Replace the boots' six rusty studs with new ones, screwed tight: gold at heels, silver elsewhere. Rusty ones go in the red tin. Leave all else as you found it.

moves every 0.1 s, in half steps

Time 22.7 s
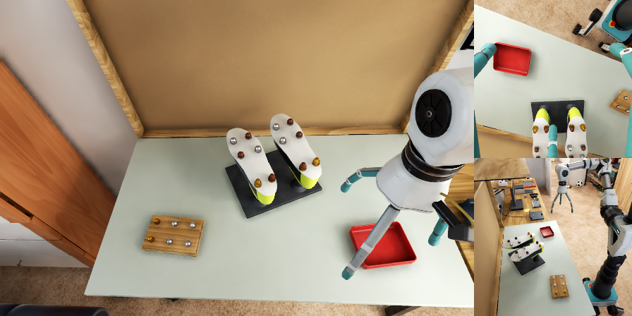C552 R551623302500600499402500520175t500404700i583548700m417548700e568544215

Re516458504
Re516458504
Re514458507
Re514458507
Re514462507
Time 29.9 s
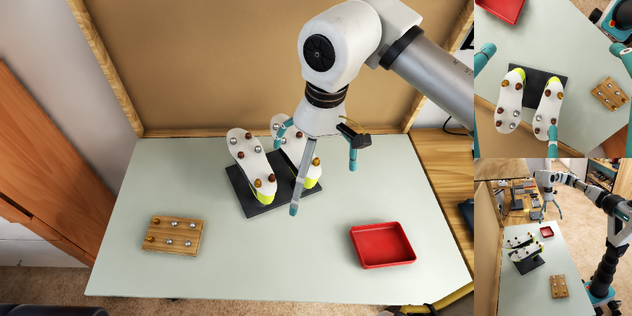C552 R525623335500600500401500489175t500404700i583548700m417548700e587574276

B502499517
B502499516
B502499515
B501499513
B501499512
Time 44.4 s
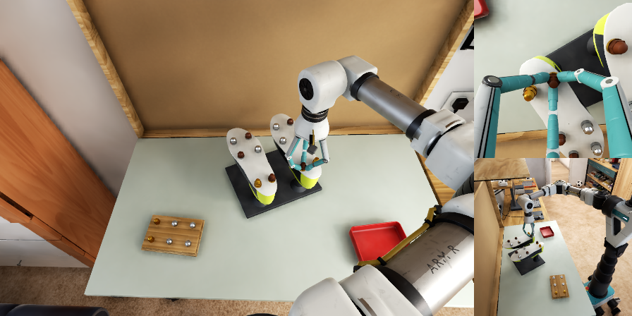C552 R534668372500600500421500562012t500488699i511506699m489506699e580588296

R498496499500476500500t500513496i485491494m517490493
R498496499502462500500
R498498499502452500500t500513495i485490494
R498498499502444500500
R498498499500440498500t500514495i486488494m520492492e500496500
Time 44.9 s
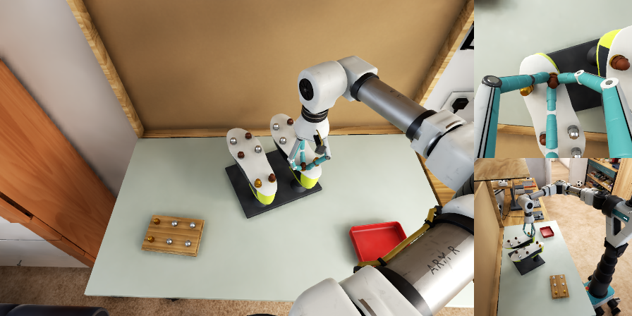C552 R534668372499600500407500538012t500488699i508508699m487504699e580589296

R498496499500438498500t500516494i485485493m523492491
R498496499500436500500t500518493i484483491m527492489
R498496500500438500500t500519493i484480491m529493488
R498496500502444500500i486479491m530495489
R498496500502460500500i487477491m531497488
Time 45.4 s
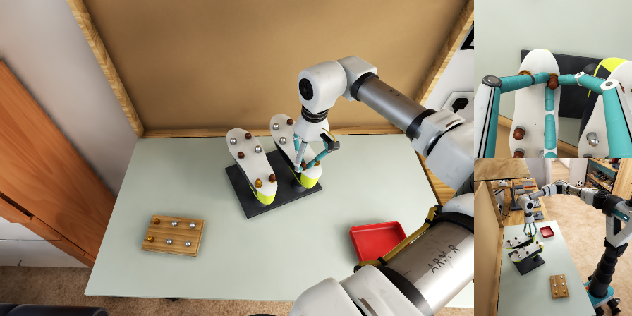C552 R534668372500600500400500499012t500488699i507510698m486501699e580588296

hold
Ri487476491m531498488
hold
Ri479482489m524490489
Ri475488490m518486491
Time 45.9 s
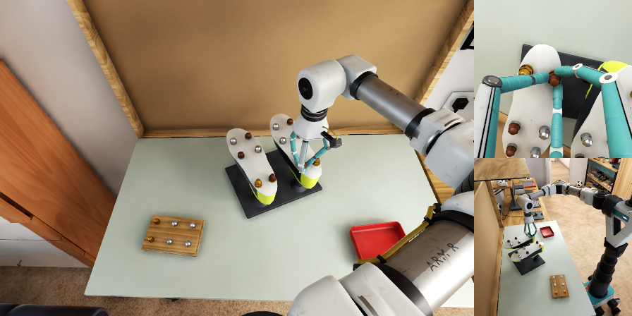C552 R534668373500600501400500492013t500488699i516500699m497511698e580588296

R498498490498494500500t500517494i474493491m512484493
R498498490498456500500t500515494i476496492m510484494
R498498492500414500500t500514495i477497493m508485495
R498498492500378500500t500513495i479497493m508486494
R499498494500362500500t500513496i481495494
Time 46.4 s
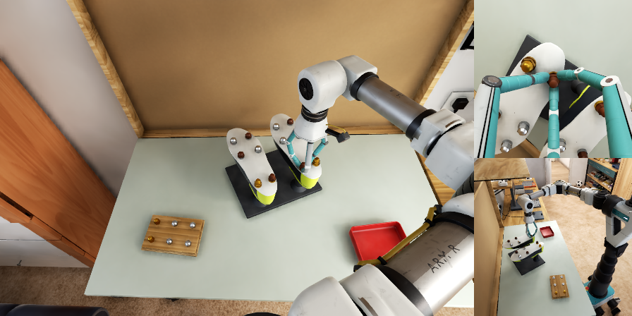C552 R534668372500600500413500450012t500488699i512506699m489506699e580588296

R499498496500356498500t500512496i484493494m513489494e500498500
R498496499500354500500i487490494m515492494
R498496499502352500500t500510496i490490495m515494495
R498498499500352500500t500508497i494492497m512496496
R497498497502352500500i493493497m511495497
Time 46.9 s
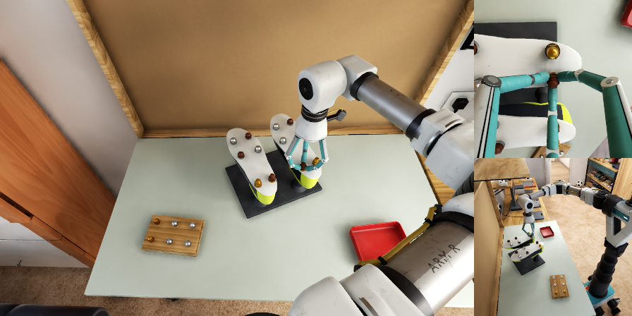C552 R534668372500600500494500400013t500487699i511507699m488506699e580588296

R497496497500354500500t500508498
R499496496500354500500e502494500
R500498498500354500500
R500498498502352500500
R500498498502352500500
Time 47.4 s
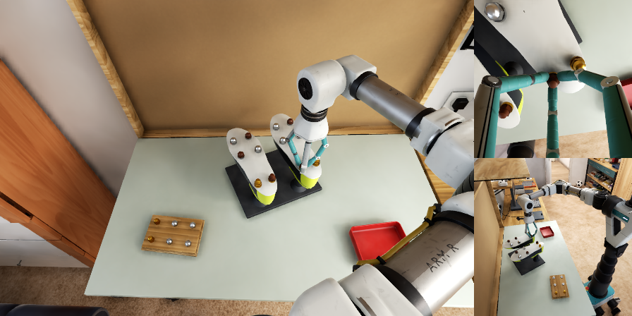C552 R533668372500600500580500440013t500487699i512506699m488506699e580588296

R500498498500352500500
R500498498500352500500
R500498498500352500500
R500496498500352500500
R499496496500354500500t500510497i491493497m512495496e501496498
